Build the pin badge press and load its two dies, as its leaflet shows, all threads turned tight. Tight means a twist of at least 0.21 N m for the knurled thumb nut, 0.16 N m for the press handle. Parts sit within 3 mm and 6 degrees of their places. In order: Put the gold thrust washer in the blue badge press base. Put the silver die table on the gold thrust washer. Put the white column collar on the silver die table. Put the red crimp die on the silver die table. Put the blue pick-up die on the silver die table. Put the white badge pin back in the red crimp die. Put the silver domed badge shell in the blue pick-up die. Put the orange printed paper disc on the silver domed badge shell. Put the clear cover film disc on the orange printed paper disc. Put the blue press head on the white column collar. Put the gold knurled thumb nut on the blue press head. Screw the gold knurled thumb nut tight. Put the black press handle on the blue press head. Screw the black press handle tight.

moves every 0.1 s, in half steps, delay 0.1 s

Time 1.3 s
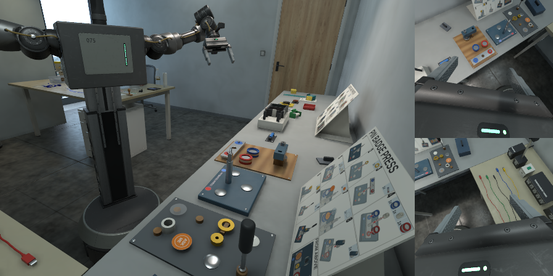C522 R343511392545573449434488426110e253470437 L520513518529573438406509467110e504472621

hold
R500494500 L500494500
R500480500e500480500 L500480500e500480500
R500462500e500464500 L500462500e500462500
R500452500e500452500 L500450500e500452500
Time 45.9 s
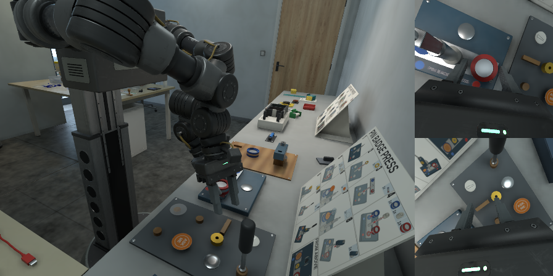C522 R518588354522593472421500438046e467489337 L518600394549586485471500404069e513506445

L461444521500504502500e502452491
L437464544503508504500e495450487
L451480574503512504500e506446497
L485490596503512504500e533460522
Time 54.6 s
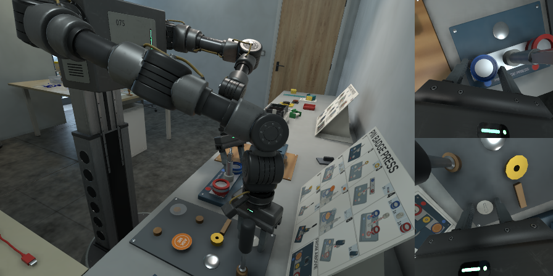C522 R533609347500600500425500567046e479513362 L532600424523591465416500445069e546502492

hold
R500502500 L500500500
R500502500500500500497
hold
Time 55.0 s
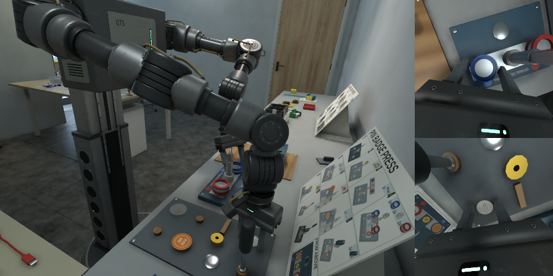C522 R533608347500600500425500566040e479513362 L532600424523591465416500445069e546502492

R500502500500500500497
hold
R500502500500502500497
hold
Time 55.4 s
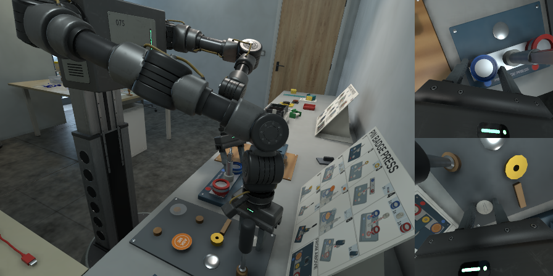C522 R533609347500600500425500566036e480513363 L532600424523591465416500445069e546502492

R500502500500500500500
hold
hold
R498478502 L504472501500498500500
R496456509500496500500 L509448504500492500497
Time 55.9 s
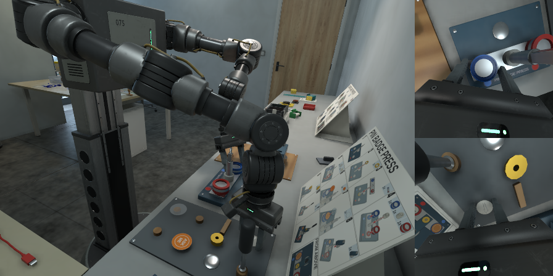C522 R533608348500600500425500567036e480513363 L532600424523591465416500445069e546502492

R489446530500484500500 L520446511502478500500
R480458557500472500500 L528464517502466502500
R477466571500466500500 L536478520502460502497
R475472576500464500500 L541488523502460502500
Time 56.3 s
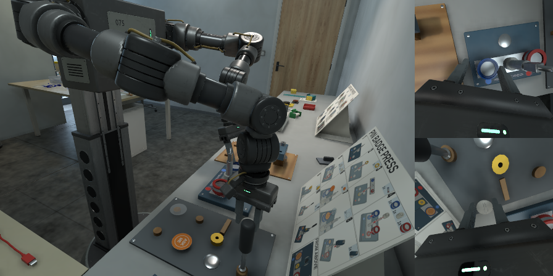C522 R530599355500600500417501556036e476506352 L537590426528591470427500432062e547495492

R474476580502462502500e495478487 L539492523503460504497
R474478578502462502500 L537492522503460504500
R474478578500462500500 L537490522502460502497e498486490
R474478578500464500500 L537490522502460502500
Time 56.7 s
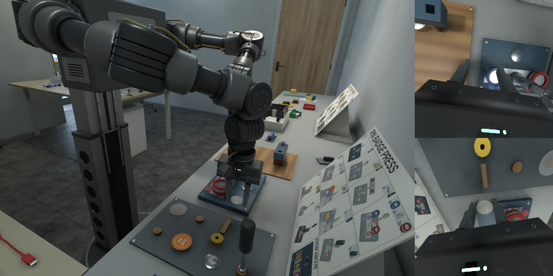C522 R525594371500600500405500533036e474502348 L545588431532593480449499414056e547494492

R474478578500464500500e517470517 L537490522502460502497
R474476578500462502500e520466523 L534492520503460504500
R473478576500464502500e518472523 L535492522502460502500
R476480569502460502500 L535492522500460502500
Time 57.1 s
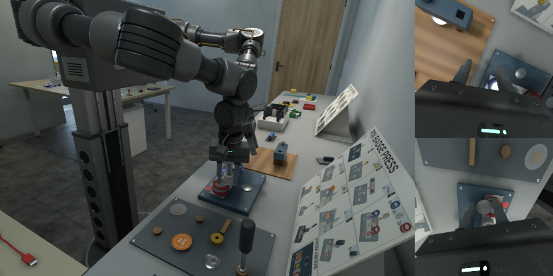C522 R520590387500600499400500507036e477497351 L552587435535593491476500403054e547491490

R486488543502434502500 L534490520500460502500
R495494517500404500500 L534490520501460504500e499484494
R500500500500388500500 L534492520501460504500e498476490
R500500498500386500500 L534490520500460502500e499480492
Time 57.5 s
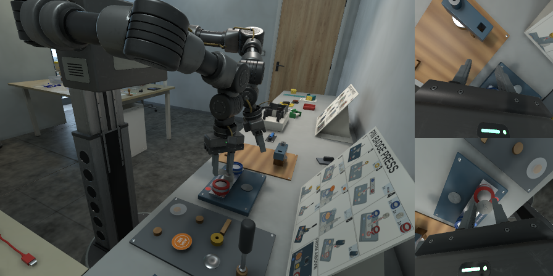C522 R517587394500600500410500456036e479493354 L559585440534594501504500400054e547490490

R500500500500384500500 L535490522500460502500
R500500502500384500500 L533492522500460502500e500488498
R500498500500384500500 L535492522498460502500e499482492
R500500500500386500500 L534490520498462502500
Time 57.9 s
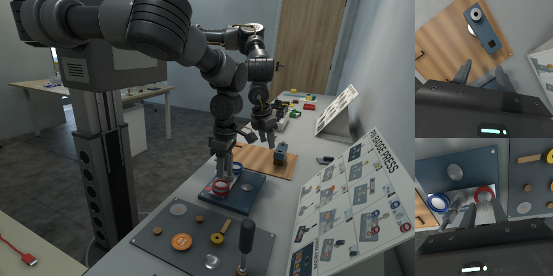C522 R517588394500600500471500404036e481488356 L566583444530595510532500405054e546487489

R500498498500384500500 L532488519498462502500
R500500500500384500500 L530492519499460504500
R500498500500384500500 L532492520498460502500e499496494
R500502502502392500500 L532492520498460502500e496488489
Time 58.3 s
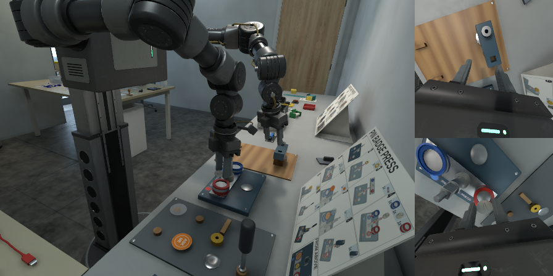C522 R517588394500600500550500413036e482482359 L573581448524596517557500418054e546486488

R501512504510428490500 L534490518498460502500e498494488
R503524504521470482500 L532490519498460502500e498502490
R503530504527496479500 L532494519498460502500e498504488
R505528505527502481500e457552433 L530500517498462500500e497502486
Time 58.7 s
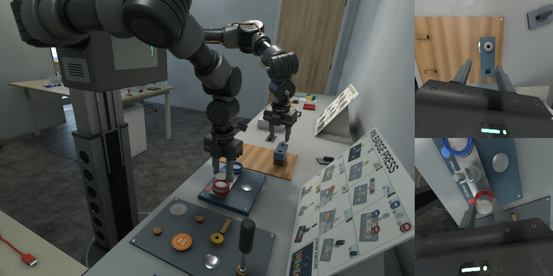C522 R518591395507599510581500442036e480481355 L579580452517596521578500437054e546485486

R503518504518502489500e467542453 L525518514498468500500e493516483
L518532511498478500500
R500500502502500498500 L510528508500488500500
L505512505
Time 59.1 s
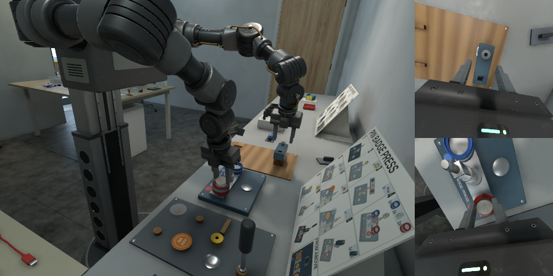C522 R518594395514597520581500441036e474488346 L584584455512597523589500454054e544488483

hold
hold
hold
hold
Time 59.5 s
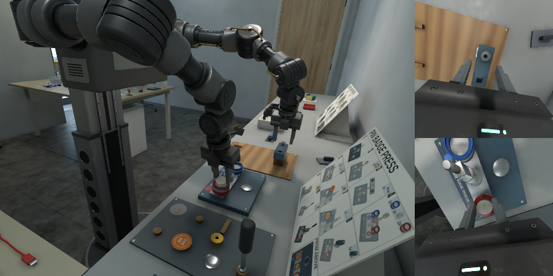C522 R518594396514597520581500441036e474489346 L584584455512596524589500455054e544490482

R502504502
R502508502
R500510500
R498508498
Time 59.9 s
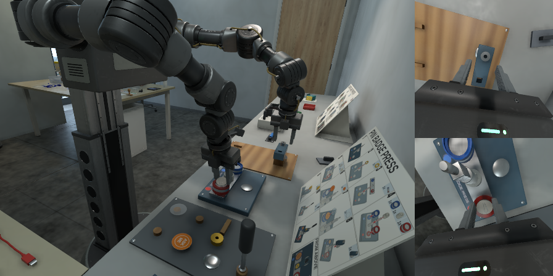C522 R518595396514597520581500441036e474489346 L584584455512596524589500455054e544490482

R496506499
R498502498500500500510
R498500498
hold
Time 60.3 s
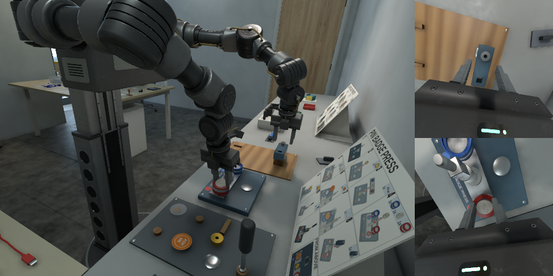C522 R518596395514597520581500441036e474490346 L584584455512596524589500455054e544490482

hold
hold
hold
R498480488500502500500
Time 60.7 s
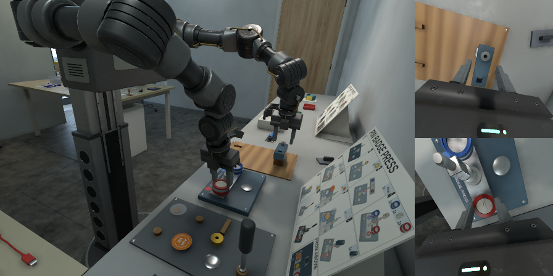C522 R518596395514597520581500441046e474490346 L584584455512596524589500455054e544490482

R497466470500504500500
R492472436502510498503
R487492409504516497500
R482504393506520497500
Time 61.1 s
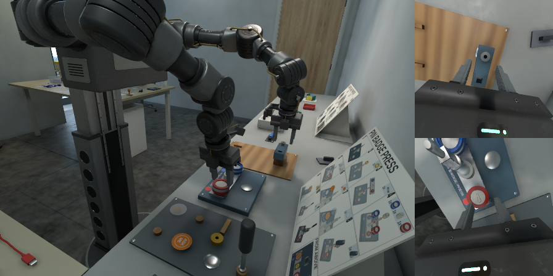C522 R517591387516597520578500437046e470487341 L584584455512596524589500455054e544490482

R484506389506520497500e426518432
R484506389503518495500e428522438
R484506391503518495500e431514448
R486504393503520495500
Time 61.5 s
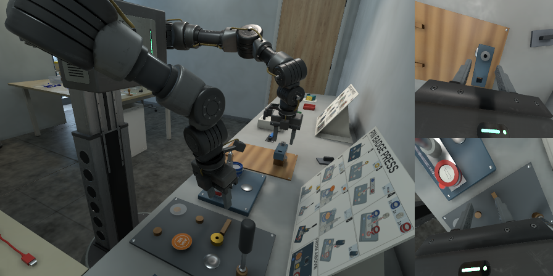C522 R514592364521596520569500427049e456489327 L584584455512596524589500455054e544490482

R484506393503520495500
R486508393503518495500
R486514401501518496500
R492528432502512498500
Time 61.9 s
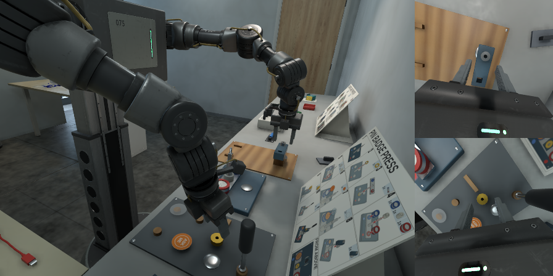C522 R511594342527594520558500419049e444491319 L584584455512596524589500455054e544490482

R495540464
R500530490500502500500
hold
hold
